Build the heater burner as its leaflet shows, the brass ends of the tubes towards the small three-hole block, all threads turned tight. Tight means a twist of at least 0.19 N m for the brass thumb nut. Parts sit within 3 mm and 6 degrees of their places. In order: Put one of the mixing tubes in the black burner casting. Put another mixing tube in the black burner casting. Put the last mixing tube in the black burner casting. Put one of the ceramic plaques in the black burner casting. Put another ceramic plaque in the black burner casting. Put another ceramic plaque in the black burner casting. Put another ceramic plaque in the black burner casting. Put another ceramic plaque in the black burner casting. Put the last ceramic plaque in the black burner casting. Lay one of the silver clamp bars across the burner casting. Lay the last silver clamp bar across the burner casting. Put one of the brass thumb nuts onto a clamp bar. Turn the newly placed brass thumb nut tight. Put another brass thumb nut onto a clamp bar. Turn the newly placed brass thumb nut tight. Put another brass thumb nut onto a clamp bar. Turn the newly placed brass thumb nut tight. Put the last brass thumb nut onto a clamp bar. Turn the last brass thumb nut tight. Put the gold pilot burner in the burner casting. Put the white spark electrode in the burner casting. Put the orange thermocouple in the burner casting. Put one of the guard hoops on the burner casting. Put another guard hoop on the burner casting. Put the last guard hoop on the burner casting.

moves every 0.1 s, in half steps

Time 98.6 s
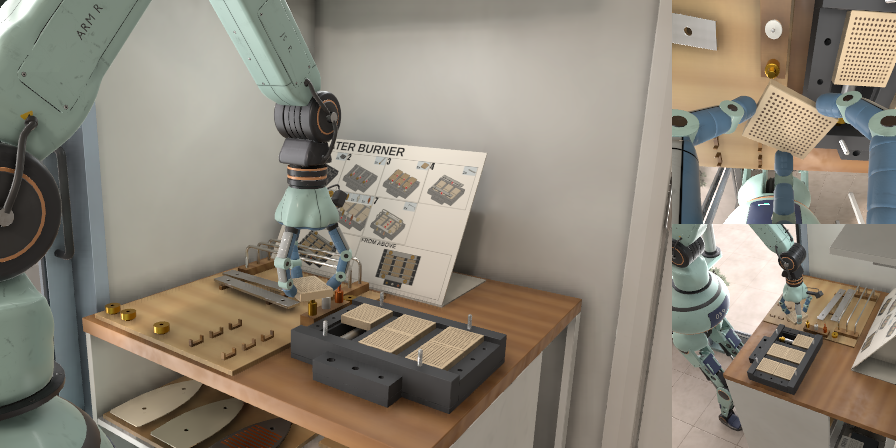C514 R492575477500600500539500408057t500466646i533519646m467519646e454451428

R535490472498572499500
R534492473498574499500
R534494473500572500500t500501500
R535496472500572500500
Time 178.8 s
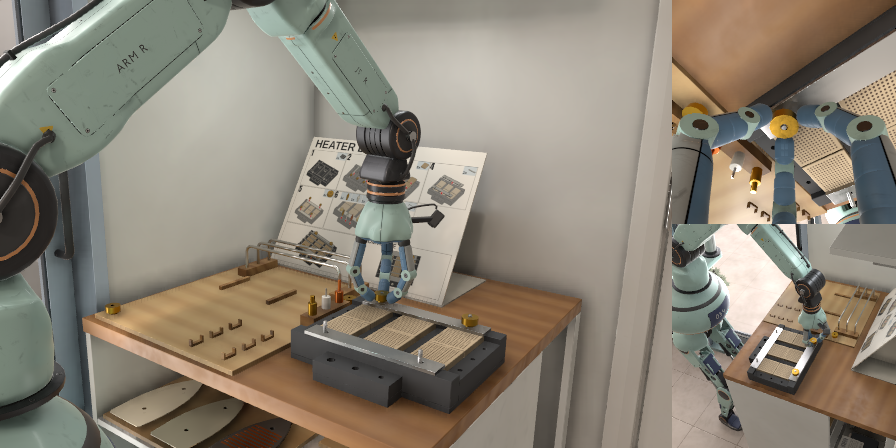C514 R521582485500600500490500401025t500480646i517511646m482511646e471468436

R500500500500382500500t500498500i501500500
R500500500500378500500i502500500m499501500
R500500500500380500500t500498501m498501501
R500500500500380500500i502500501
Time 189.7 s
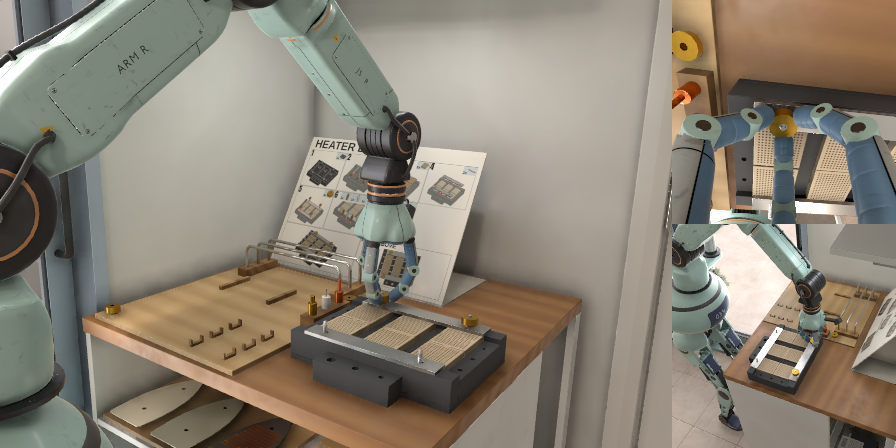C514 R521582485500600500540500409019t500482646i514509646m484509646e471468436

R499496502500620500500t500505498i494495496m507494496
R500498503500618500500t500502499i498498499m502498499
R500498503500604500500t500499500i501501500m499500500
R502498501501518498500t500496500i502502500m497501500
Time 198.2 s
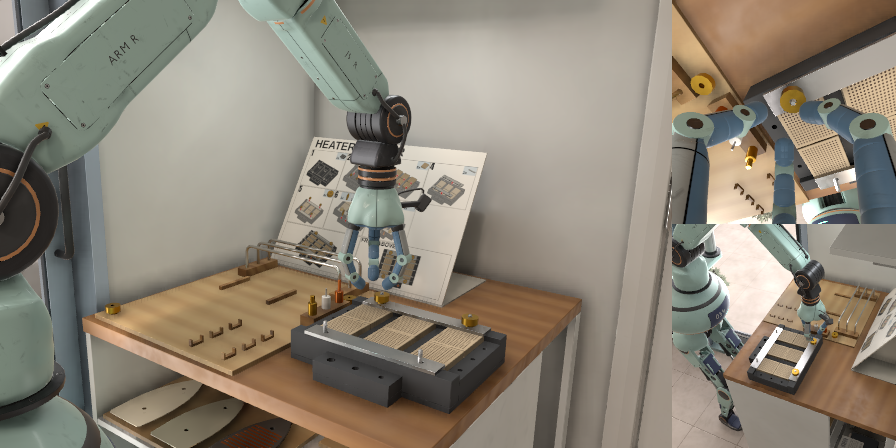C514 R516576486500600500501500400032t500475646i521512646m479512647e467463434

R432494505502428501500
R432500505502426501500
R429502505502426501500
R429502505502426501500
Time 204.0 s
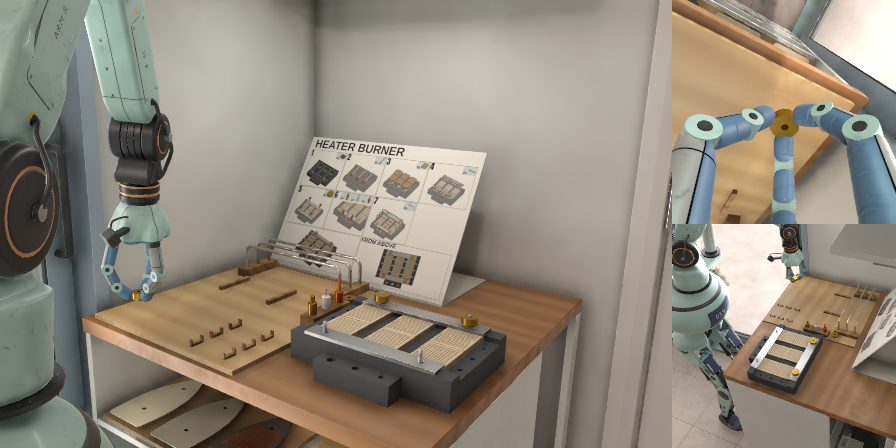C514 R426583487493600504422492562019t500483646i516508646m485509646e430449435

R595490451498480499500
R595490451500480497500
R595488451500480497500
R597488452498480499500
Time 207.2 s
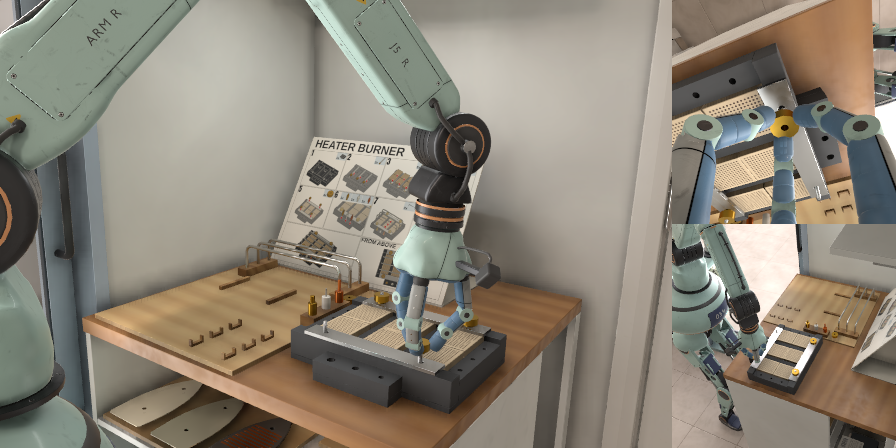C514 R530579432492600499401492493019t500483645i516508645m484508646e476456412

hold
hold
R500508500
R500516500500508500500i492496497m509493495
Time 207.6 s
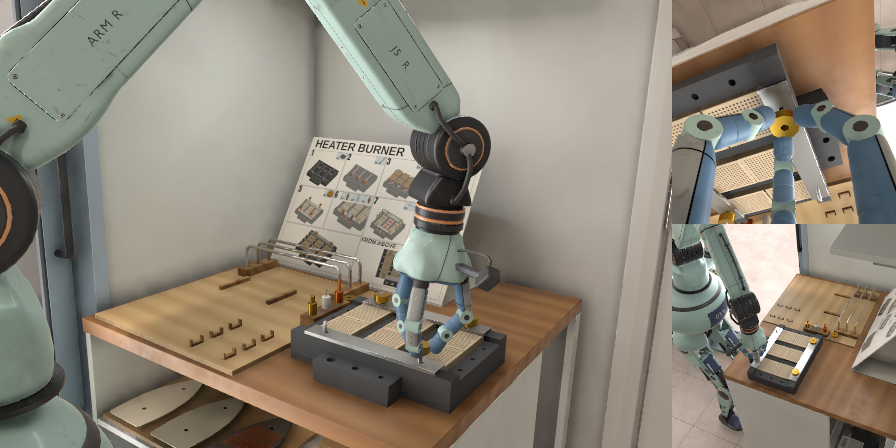C514 R530580432492600499401492493019t500483645i516508645m484508646e476457412

R500512500500550500500
R500502497500594500500
R498502499500614500500
R498502499500616500500
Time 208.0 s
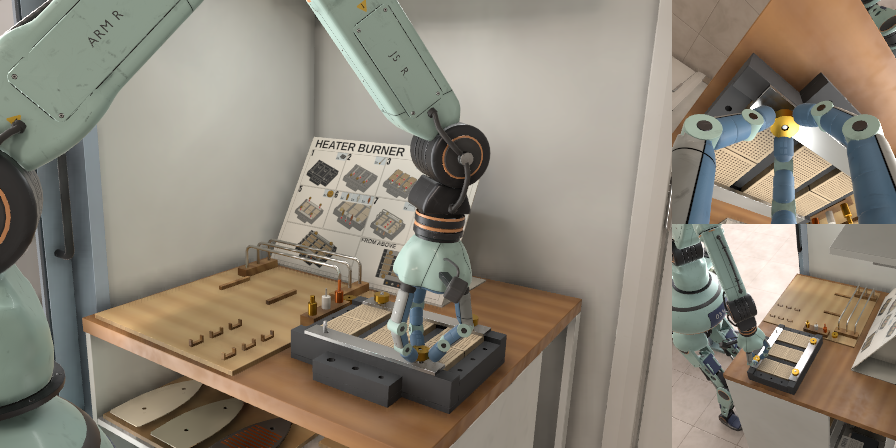C514 R530582432493600504413492549019t500483645i516508646m485508646e477457411

R498502499500618500500
R497502500500618500500
R497502500500618500500
R497502500500618500500
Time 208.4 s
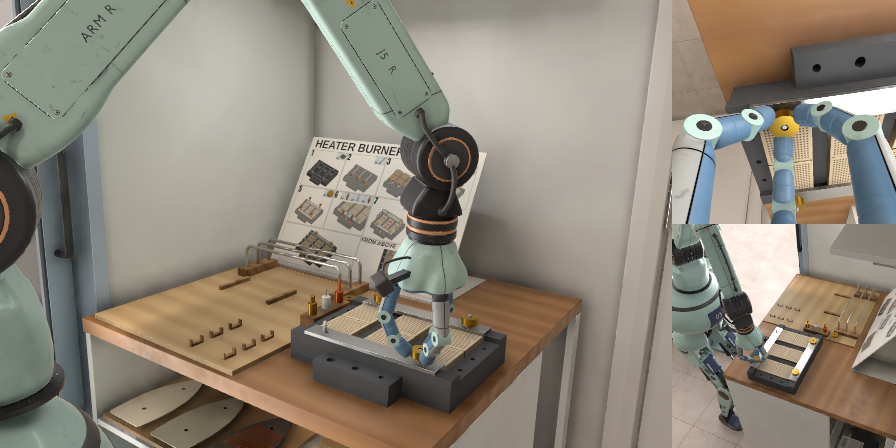C514 R530582432499600508482492598019t500483645i516508646m485508646e475455410

R499502502500620500500
R498502503500618500500
R498500503500616500500
R499502502502616501500
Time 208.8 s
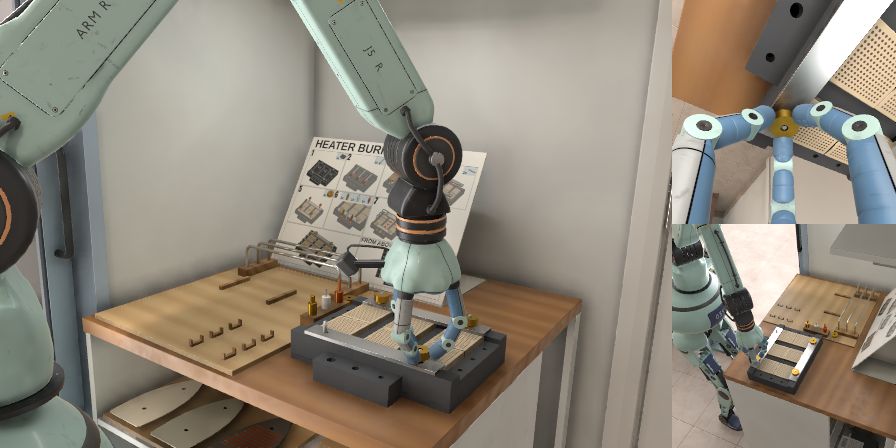C514 R529582432506600506565492576019t500483645i516508646m484508646e472453410

R500502503502618501500
R500500503500618500500
R500502503500616500500
R500502503500618500500i491497496m509493495
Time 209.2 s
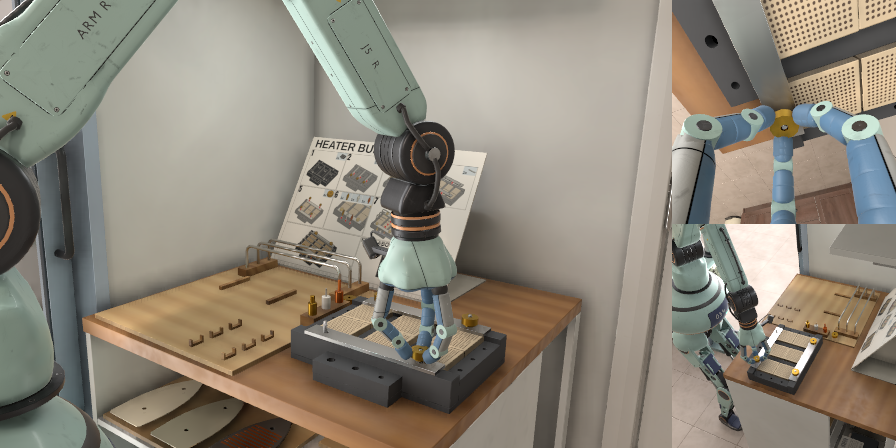C514 R529582432508600500600492499019t500483645i516508646m484508646e472453412

R502500504500620500500
R502500504500618500500
R502502501500620500500
R502502501500618500500
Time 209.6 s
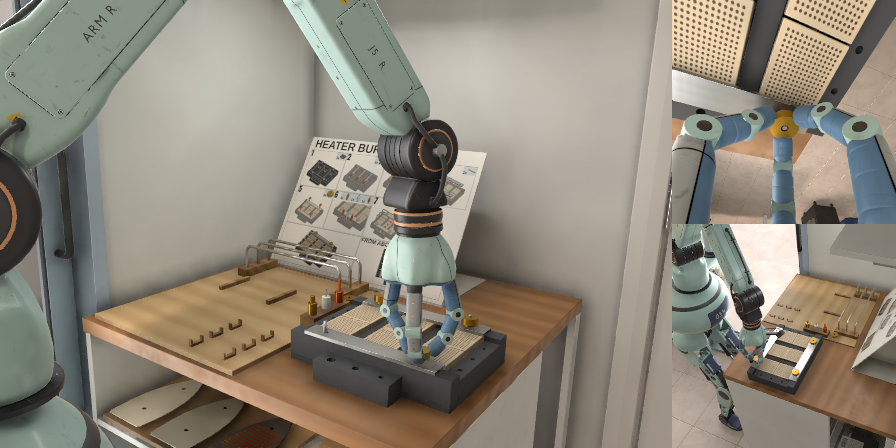C514 R530582433505600494561492421019t500483645i515509646m484508646e473455414

R502500501500618500500
R503500500500616500500
R503500500500618500500
R503502500500618500500t500505498i494497497m508494496
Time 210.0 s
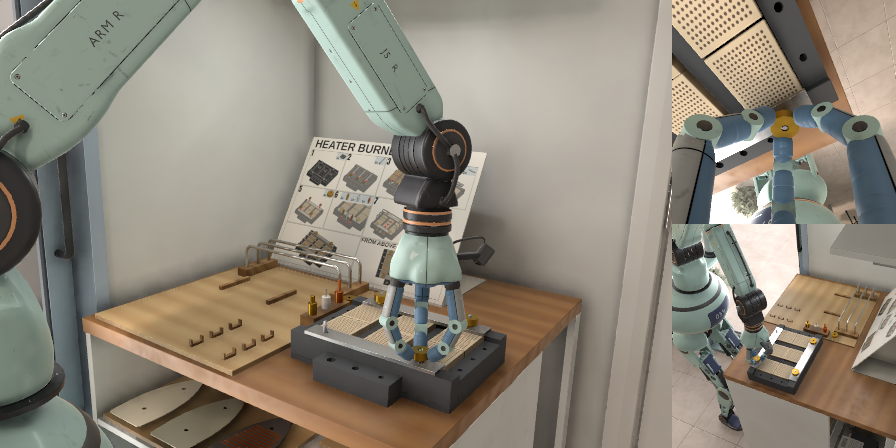C514 R530582433498600492478492403019t500483645i515509646m484508646e475457414

R501502498500618500500t500502499i498499499m503498499
R501500498502602501500t500499500i501501500m499501500
R500500500503518502500t500497500i502502500m497502500
R500500500505432504500m497501500
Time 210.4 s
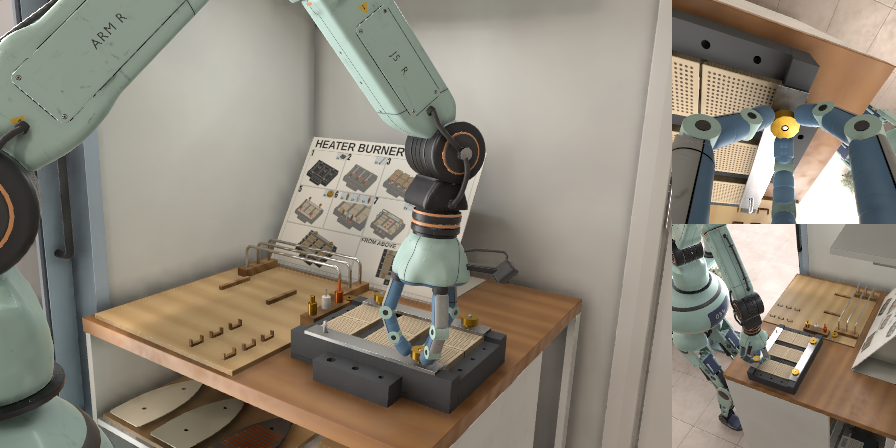C514 R530582432494600496429492430022t500482645i517510646m483510646e477457413

R498498499508390503500
R498498499510380503500i501501500
R500498500509382502500t500498500i502501500m499501500
R500498500506382502500t500498501
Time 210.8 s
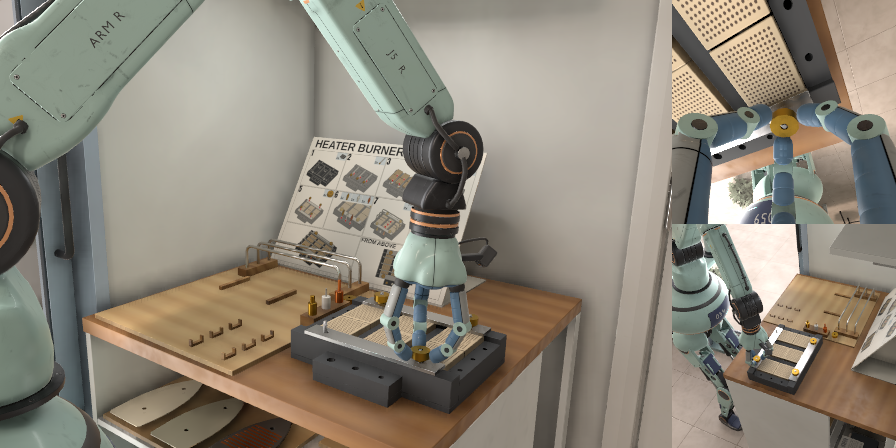C514 R530581432495600497506497400026t500480645i518511646m481510646e476457413

R500500500506382502500t500498501i502500501
R500500500508384503500i501500501
R498500499508382503500
R498500499506382502500t500499500
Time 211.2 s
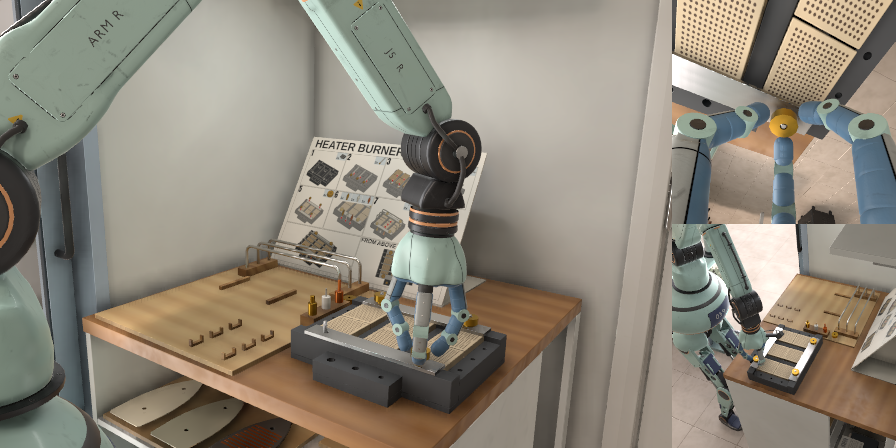C514 R530581432496600497582502442029t500478646i520511647m480511646e475456413

R500500500506382502500
R500500500506380502500
R500500500504382501500
R500500500504382501500
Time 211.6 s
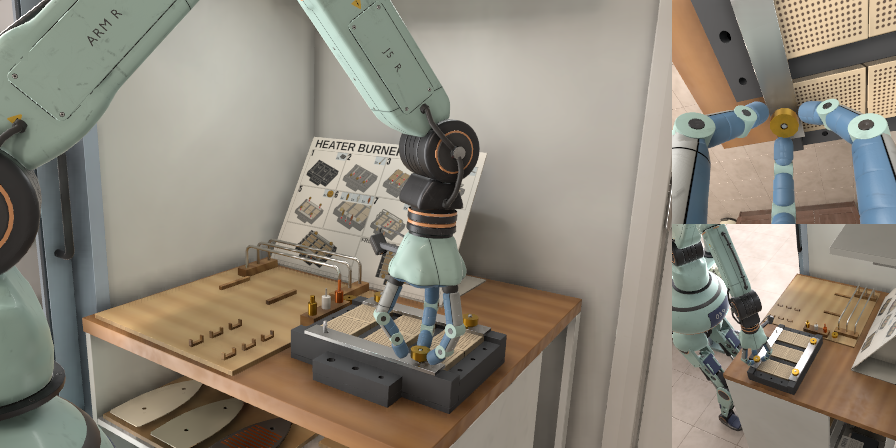C514 R530581432497600498596504527030t500477646i520511647m480511646e475456412

R500500500504382501500
R500500500504382501500
R500500500504384501500
R500500500504382501500
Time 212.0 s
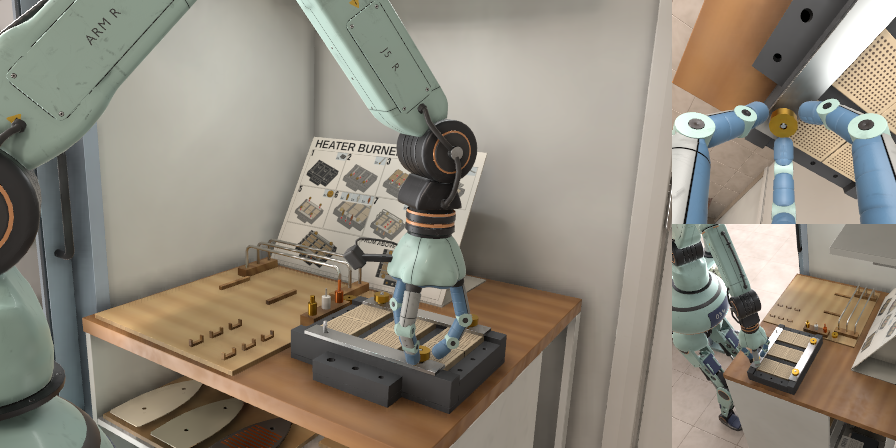C514 R530581432497600498540502592030t500477646i520511647m480511646e475456412

R500500500503380500500
R500500500503382500500
R500500500503384500500
R500500500503382500500
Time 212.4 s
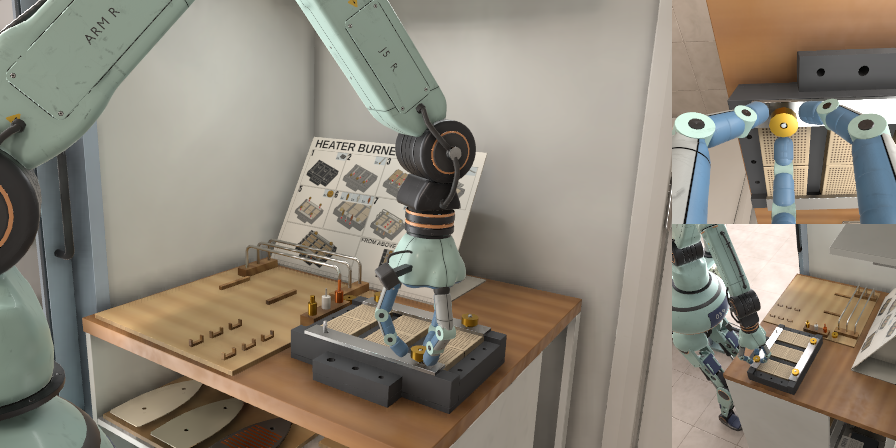C514 R530581432498600499453500588030t500477646i520511647m480511646e475455412

R500500500501382498500
R500500500501382498500t500504500i495498500m504498500
R500500500501382498500
R500500500501390498500t500504500i495497500
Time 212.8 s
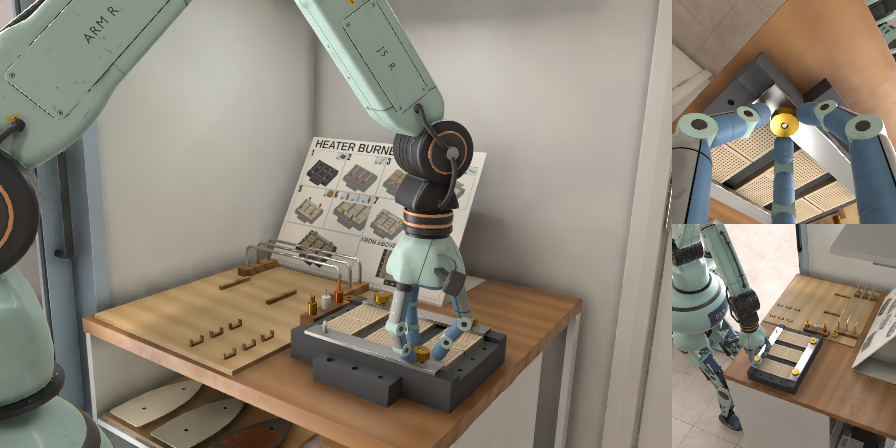C514 R530581432500600500402500520024t500480646i517510647m483510646e474455412

R500500500501430498500t500504500i499499499m504498500
R500500500500474500500t500501499i497497498m502499499
Rt500504498i493495496m506497497
Rt500505497i491495496m507496496
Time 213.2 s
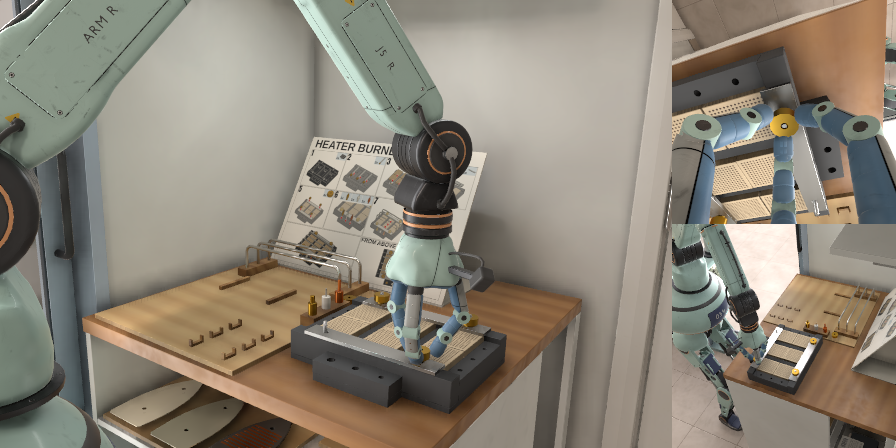C514 R530581432500600500401500488021t500481646i516509646m484509646e474455412

R500500500500510500500
R500500500500550500500t500505498m507497497
R500498500500594500500
R500498500500616500500t500506498i491496496m508496496
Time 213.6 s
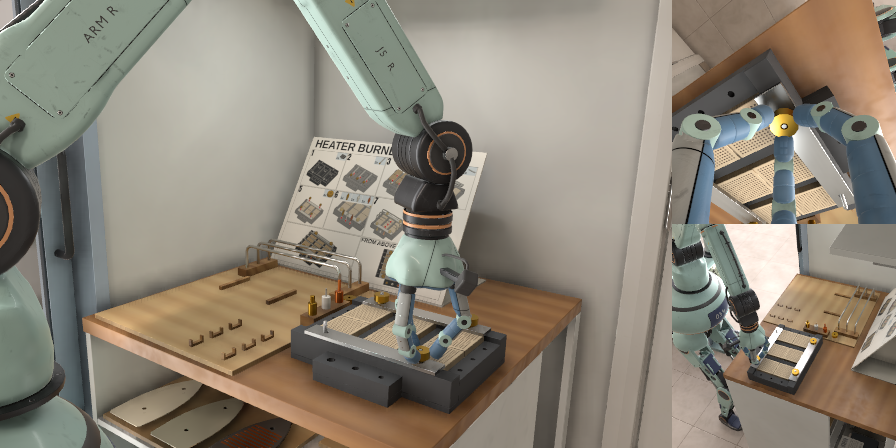C514 R530581432500600500403500524020t500482646i516508646m485509646e474455412

R500500500500620500500i490496496m509495496
R500500500500620500500t500508497i488495495m510494495
R500500500500618500500
R499500502500620500500t500507497i488496495m509494495
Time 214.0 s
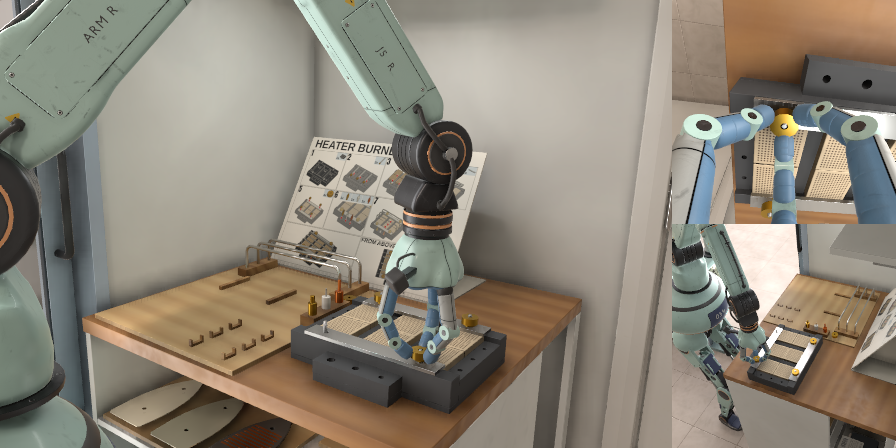C514 R530581432500600500458500591019t500482646i515508646m485509646e474455412

R499500502500620500500
R502500501500622500500
R502500501500618500500
R500500500500620500500
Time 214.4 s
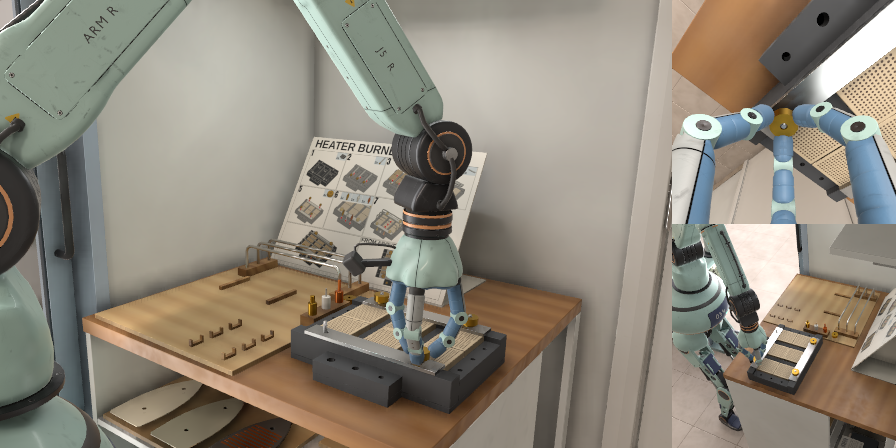C514 R530582432500600500545500589019t500482646i515508646m485508646e474455412

R500500500500620500500
R500500500500620500500
R500500500500618500500
R500500500500618500500
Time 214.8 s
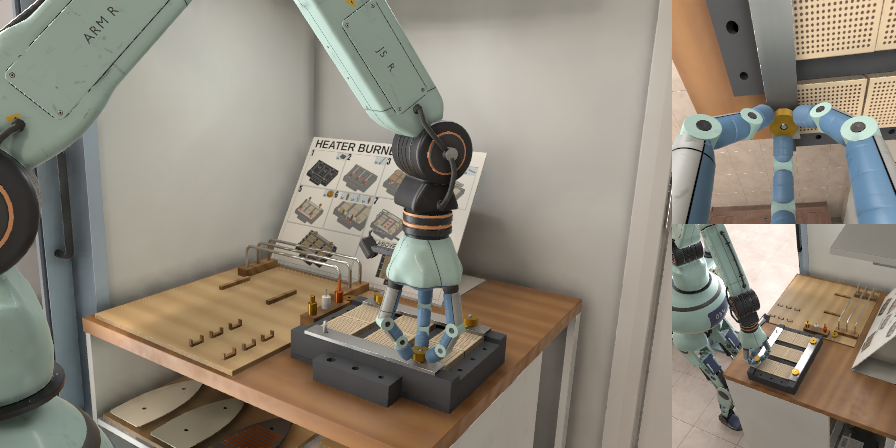C514 R530582432500600499598500520019t500482646i515509646m484508646e474455412

R500500500500618500500
R500500500500620500500
R500500500500620500500
R500500500500618500500
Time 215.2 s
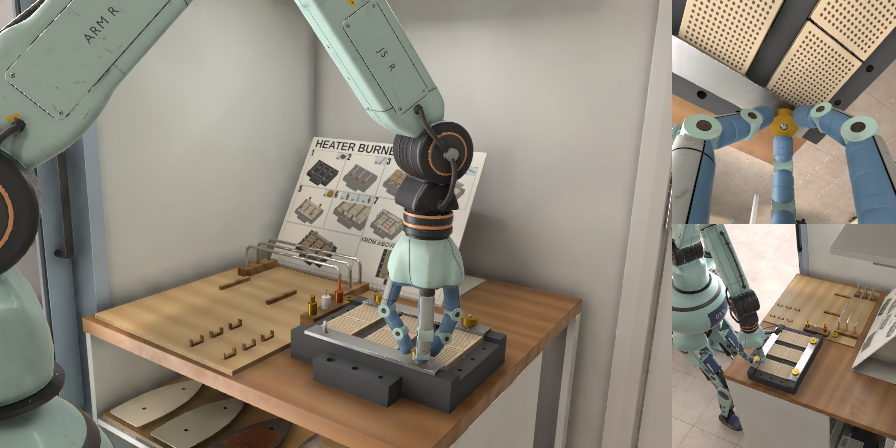C514 R530582432499600500577500436019t500482646i515509646m484508646e474455412

R500500500500620500500
R500500500500618500500
R500500500500618500500
R500500500500620500500
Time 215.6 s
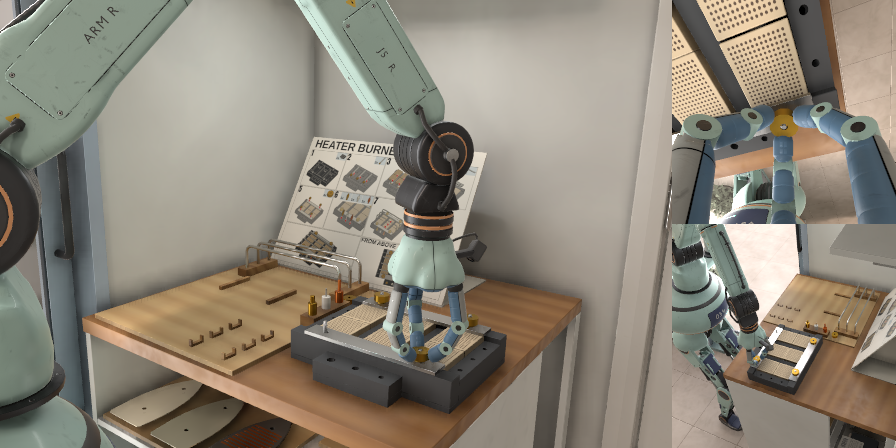C514 R530582432500600500498500400019t500482646i515509646m485508646e474455412

R500500500500618500500t500506498i492497497m508496497
R499500502500618500500t500502499i497499499m503499499
R499500502500604500500t500499500i501501500m499500500
R500500500499520502500t500496500i502501500m497501500
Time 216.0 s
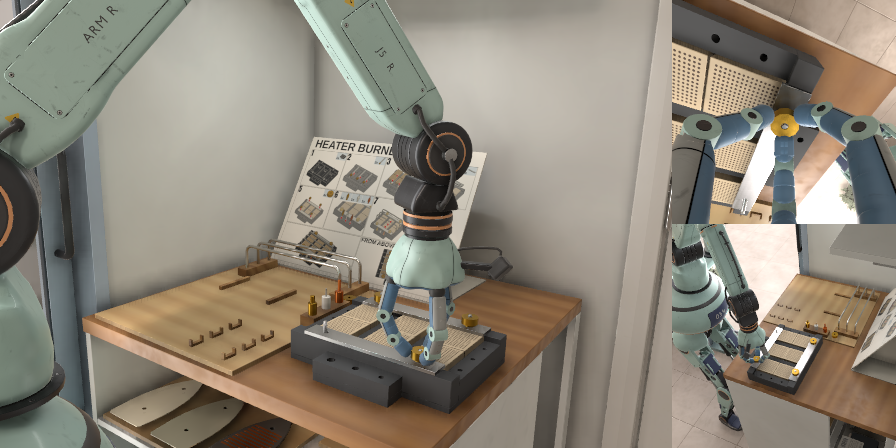C514 R530582432500600501424501435021t500481646i516509647m484509646e474455412

R500500500499432502500i502502500
R500500500500388500500
R500500500501382498500
R500500500501380498500i502501500m499501500
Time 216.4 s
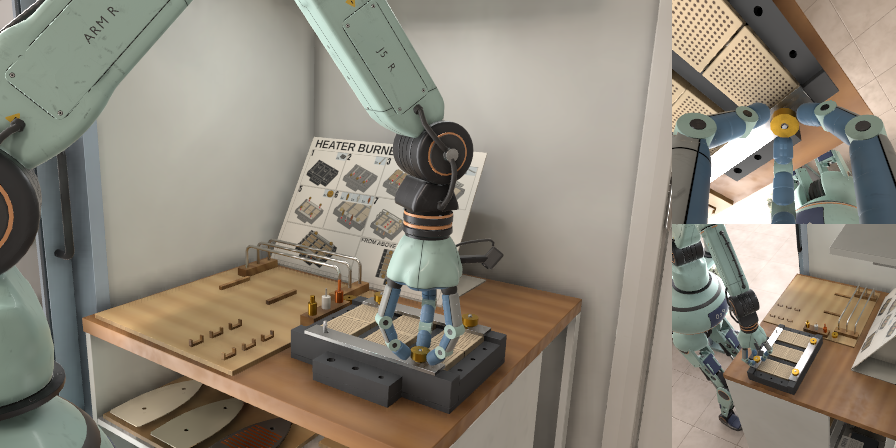C514 R530582432500600500480500402026t500478646i518511647m482510646e474455412

R500500500500380500500m499501500
R500500500500382500500t500499500
R500500500500380500500m499501500
R500500500500380500500
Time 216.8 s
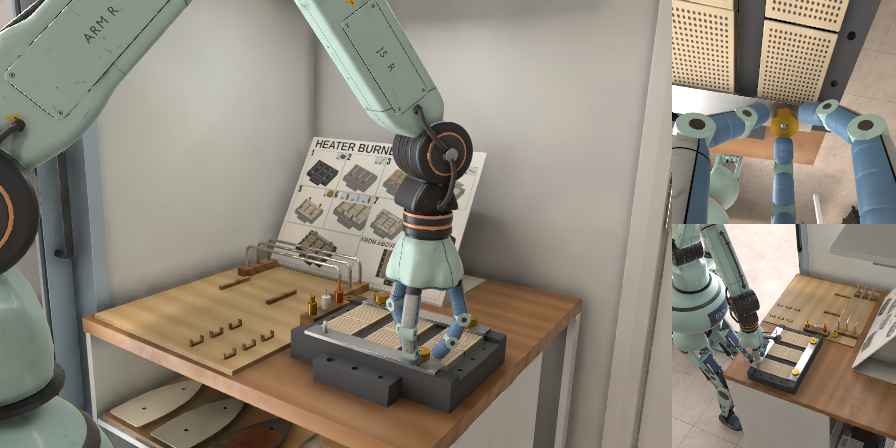C514 R530582432500600500564500424029t500477646i520512647m481511646e474455412

R500500500500380500500
R500500500500382500500
R500500500500382500500
R500500500500382500500
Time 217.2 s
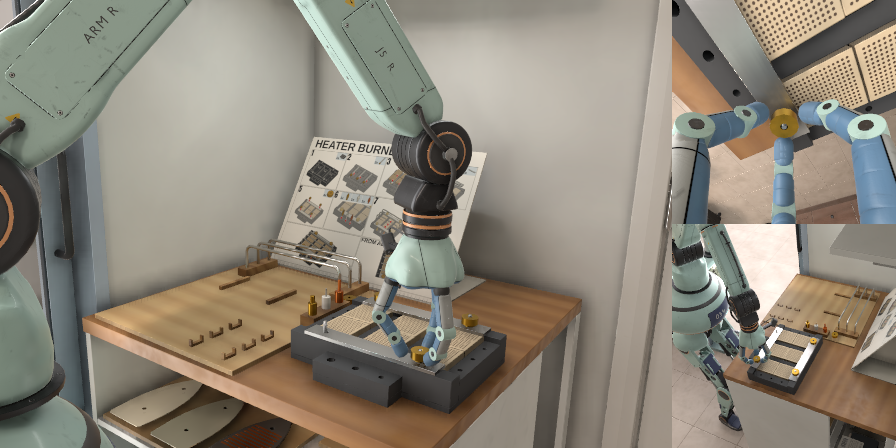C514 R530582432500600500600500502029t500477646i520512647m480511646e474455412

R500500500500380500500
R500500500500380500500
R500500500500378500500
R500500500500380500500
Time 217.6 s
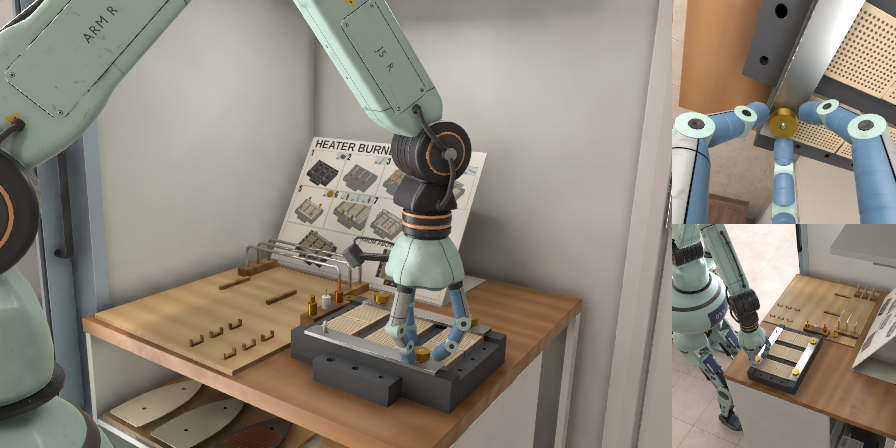C514 R530582432500600500560500580030t500477646i520512647m480511646e474455412

R500500500500382500500
R500500500500382500500
R500500500500382500500
R500500500500380500500
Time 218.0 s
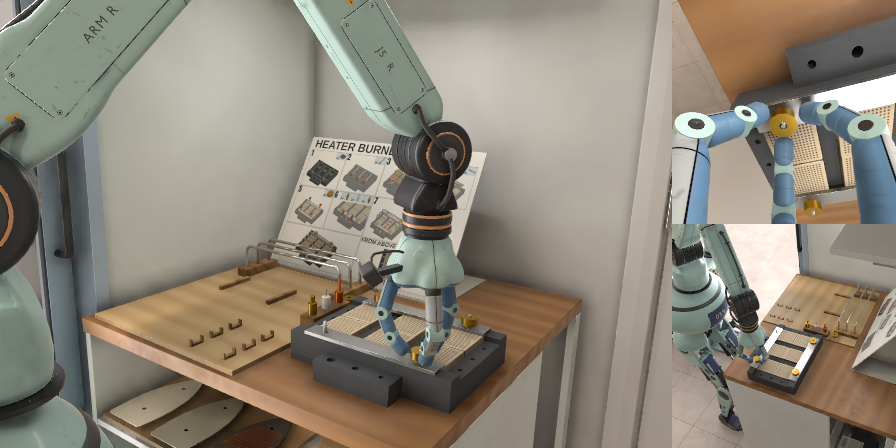C514 R530582432500600500475500597030t500477646i520512647m480511646e474455412

R500500500500382500500
R500500500500382500500
R500500500500380500500t500504501i495497500m504498501
R500500500501380498500
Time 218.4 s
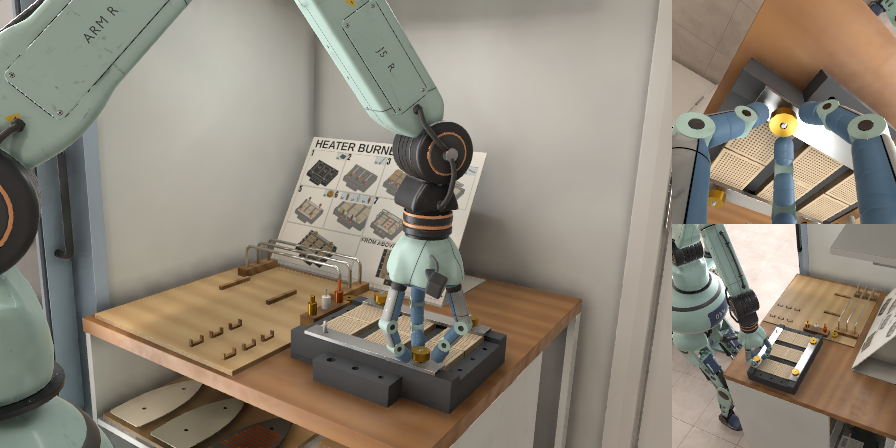C514 R530582432500600500409500541028t500478646i519511647m481511646e474455412

R500500500501390498500t500504500m504498500
R500500500498430499500t500501499i498499499m502499499
R500500500498476499500t500504498i495496497m505497497
Rt500507497i491494495m509495495
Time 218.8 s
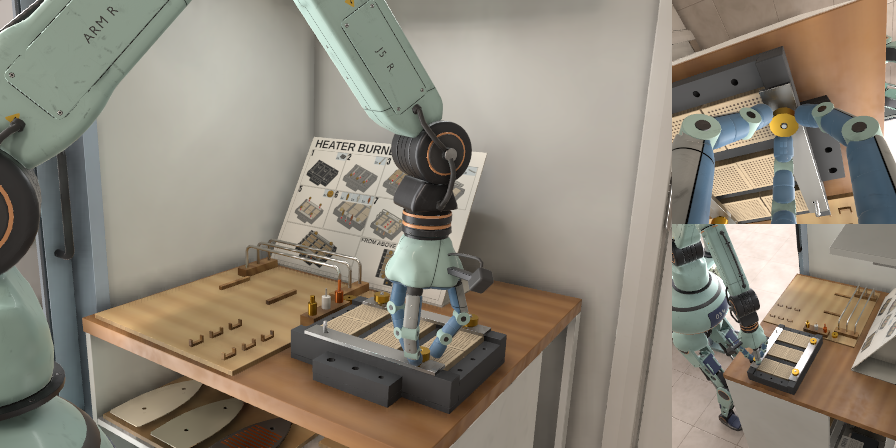C514 R530582432500600500401500489022t500481646i516510647m484509646e474455412

Rt500506498i492495496m508496497
R500500500502508501500m507497497
R500500500502550501500i493495496m507497497
R500500500500594500500i492495496
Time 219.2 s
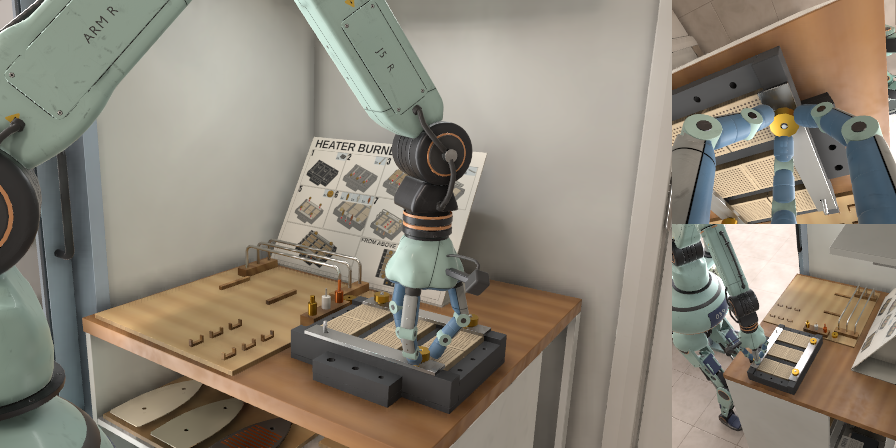C514 R530582432500600501400500504020t500482646i515509646m485509646e474455412

R500500500500616500500t500506498m507496497
R500500500500620500500t500506497i490494495m508496496
R501500498500618500500t500507496i489494494m509495495
R500500500500618500500
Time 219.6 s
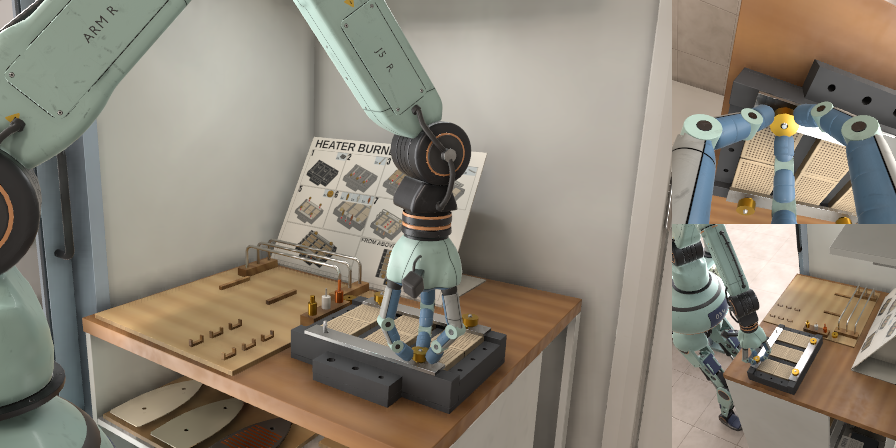C514 R530582432501600500439500579019t500482646i516509646m485509646e474455412

R500500500502620501500t500507497
R500498500502620501500
R500498500499620502500
R500500500499620502500
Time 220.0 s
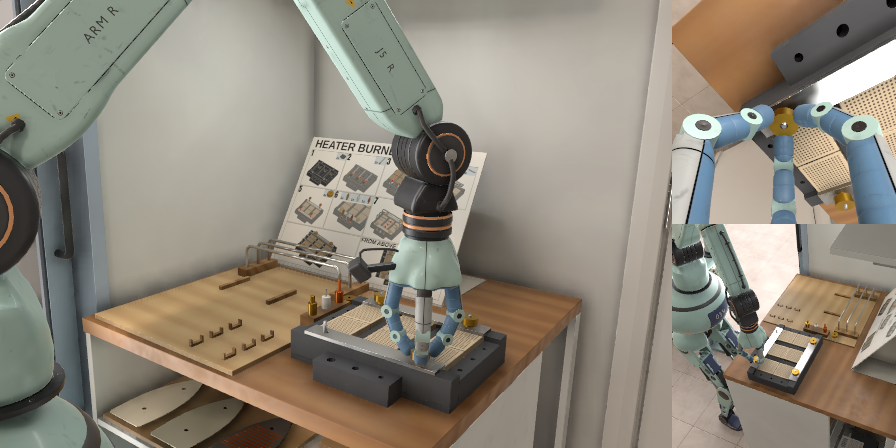C514 R530582432500600500525500597019t500482646i515509646m485508646e474455412

R500500500500618500500
R500498500501620498500
R499498502501620498500
R499500502500620500500
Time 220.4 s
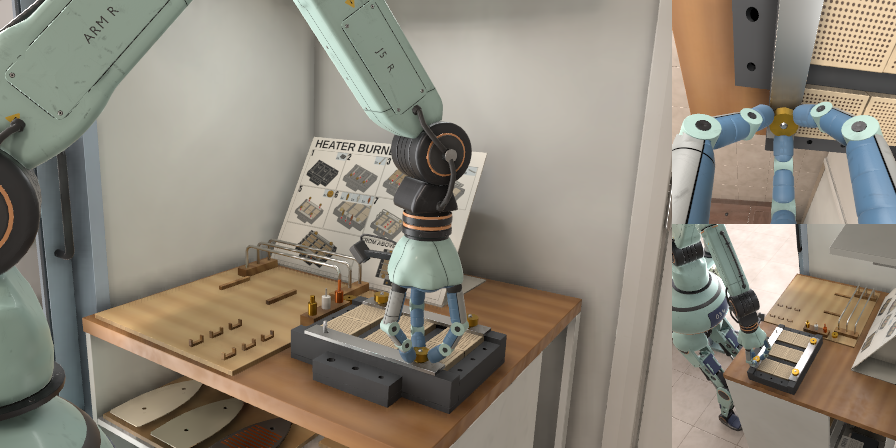C514 R530582432501600500591500541019t500482646i515509646m485508646e474455412

R500500500502620501500
R500498500500620500500
R500498503500618500500
R500500503500620500500
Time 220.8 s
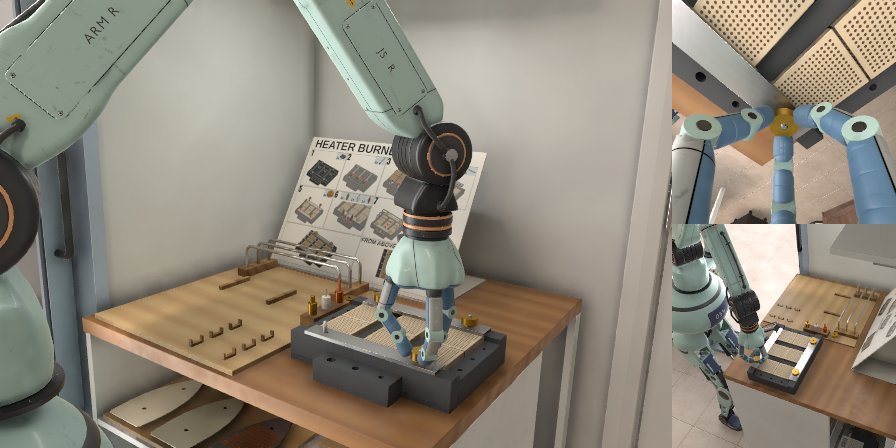C514 R530582432500600499589500455019t500482646i515509646m485508646e474455412

R502500501500620500500
R502500501500620500500
R502498501500618500500
R502498501500620500500
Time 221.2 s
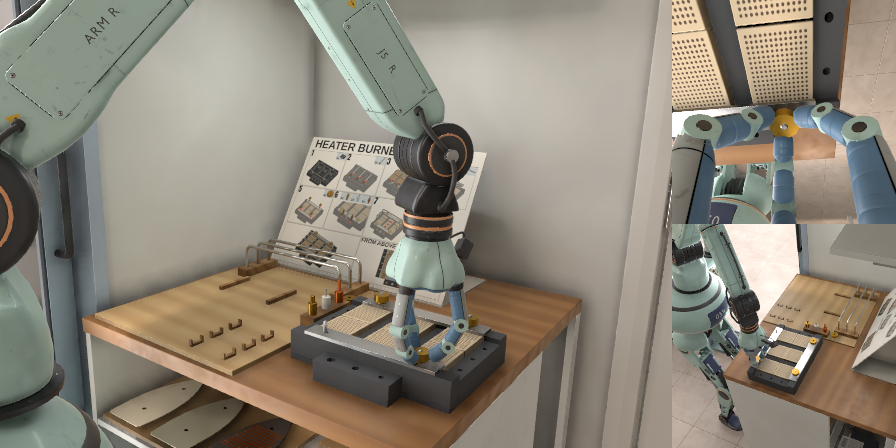C514 R530582432499600500520500402019t500482646i515509646m485508646e475455412

R502500501500620500500
R500500500498620499500t500505498i492495496m508497497
R500500500498618499500t500502499i497498499m503499499
R502500501500602500500t500499500i501501500m499500500
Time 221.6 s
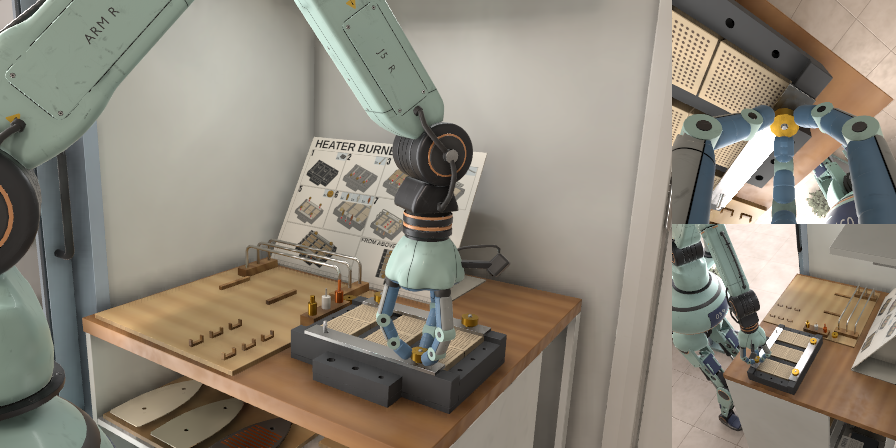C514 R530582432500600500437500423020t500482646i515509646m485509646e474455412

R501500498500522500500t500497500i502502500m497501500
R501500498500432500500t500497500
R500500500500388500500
R500500500500382500500i501500500
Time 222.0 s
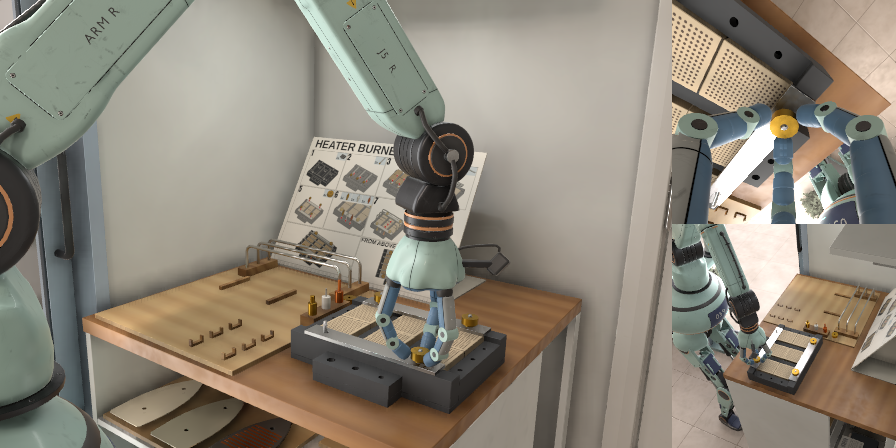C514 R530582432499600500459500409025t500479646i517511646m482510646e475455412

R500500500500380500500i502500500m499501500
R500500500500382500500t500499500
R500500500500382500500
R500500500500380500500i501501500m499501500
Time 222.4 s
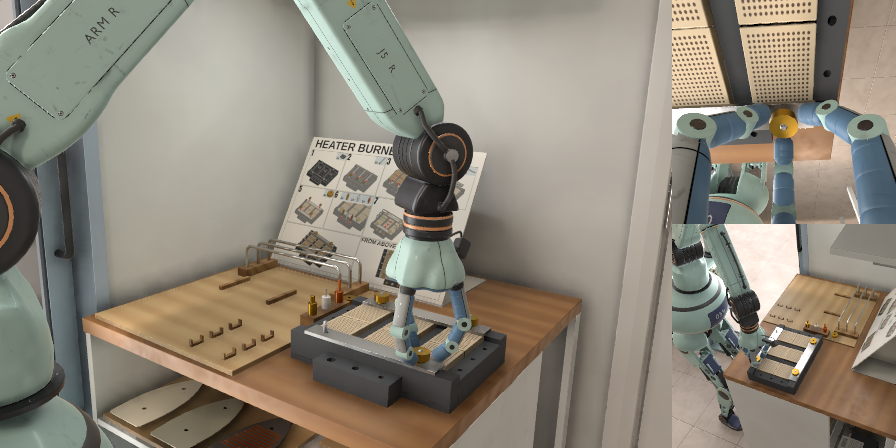C514 R530582432500600499545499411027t500478646i519511646m481511646e474455412

R500500500500380500500t500499501
R500500500502380501500
R500500500502382501500
R500500500500380500500i501500500
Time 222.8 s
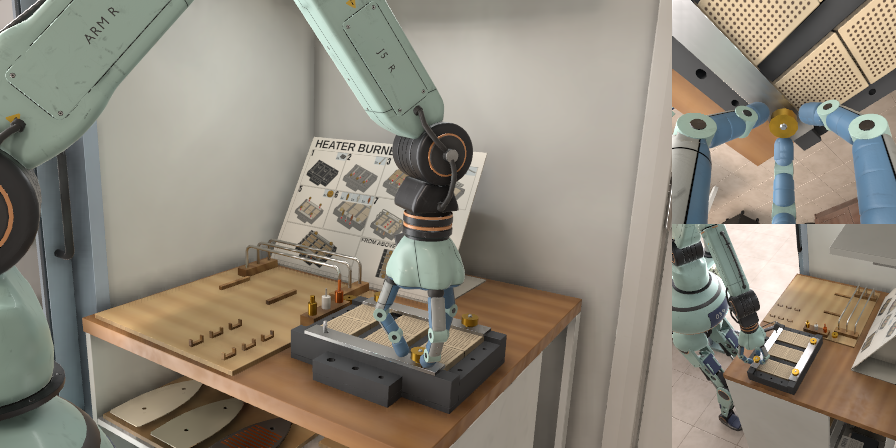C514 R530582432500600500598500480029t500477647i519512646m480511646e474455412

R500500500500380500500
R500500500500380500500m500500501
R500500500500380500500
R500500500500382500500
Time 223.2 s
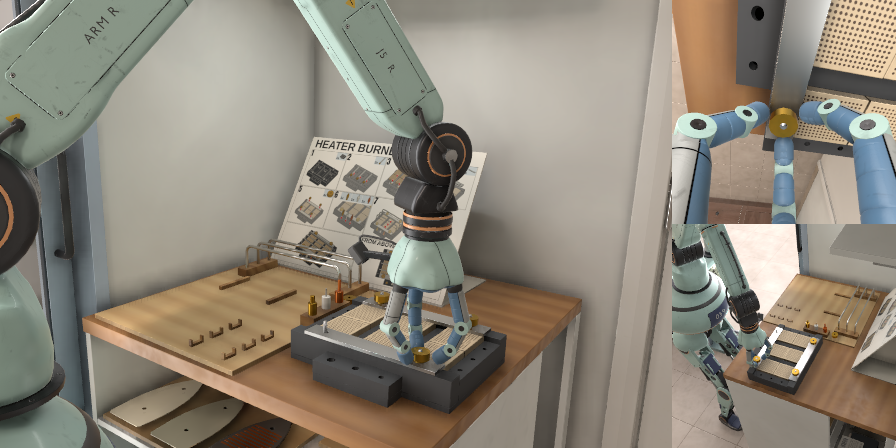C514 R530582432500600500576500565030t500477647i520512646m480511647e474455412

R500500500500382500500
R500500500500382500500
R500500500500380500500
R500500500500380500500
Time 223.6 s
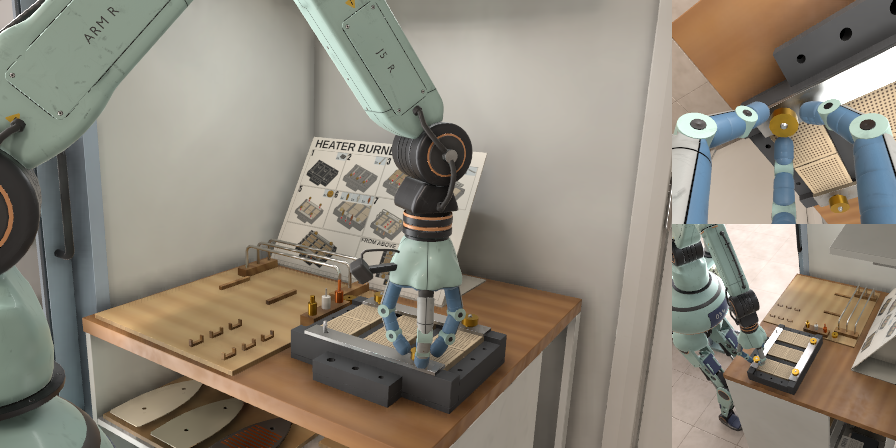C514 R530582432500600500498500600030t500477647i520512646m480511647e474455412

R500500500500380500500
R500500500500382500500
R500500500500380500500
R500500500501382498500t500505500i496498500m505497500
